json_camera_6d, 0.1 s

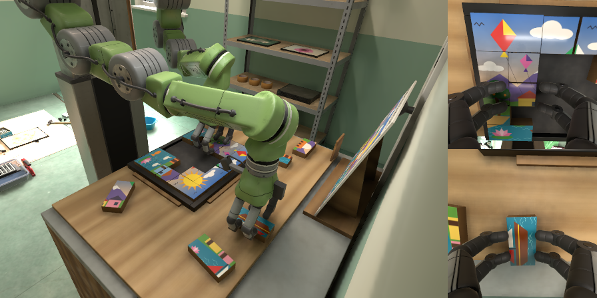R 62 161 577, -5 83 55, 58 -42 69, 38, tips 18 -27 131, 18 27 130, -18 26 130, -18 -27 130. L -31 -7 804, -5 83 55, -62 41 -68, 48, tips 18 32 131, 18 -32 130, -18 -31 130, -18 31 131. Base. Camera 1323, 5 -83 -55
{"right": {"position": [0.062, 0.161, 0.577], "rotation": [-0.811, -0.357, 0.464, 0.583, -0.422, 0.694], "gripper": 0.038, "thumb": [0.018, -0.027, 0.131], "index": [0.018, 0.027, 0.130], "middle": [-0.018, 0.026, 0.130], "ring": [-0.018, -0.027, 0.130]}, "left": {"position": [-0.031, -0.007, 0.804], "rotation": [0.786, 0.375, -0.492, -0.616, 0.405, -0.676], "gripper": 0.048, "thumb": [0.018, 0.032, 0.131], "index": [0.018, -0.032, 0.130], "middle": [-0.018, -0.031, 0.130], "ring": [-0.018, 0.031, 0.131]}, "base": [0.000, 0.000, 0.000]}

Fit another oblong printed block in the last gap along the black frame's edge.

{"right": {"position": [0.062, 0.148, 0.569], "rotation": [-0.811, -0.358, 0.463, 0.583, -0.422, 0.694], "gripper": 0.023, "thumb": [0.018, -0.024, 0.129], "index": [0.018, 0.021, 0.128], "middle": [-0.018, 0.020, 0.128], "ring": [-0.018, -0.021, 0.128]}, "left": {"position": [-0.030, -0.011, 0.801], "rotation": [0.786, 0.375, -0.492, -0.616, 0.405, -0.676], "gripper": 0.048, "thumb": [0.018, 0.032, 0.131], "index": [0.018, -0.032, 0.130], "middle": [-0.018, -0.032, 0.130], "ring": [-0.018, 0.032, 0.131]}, "base": [0.000, 0.000, 0.000]}
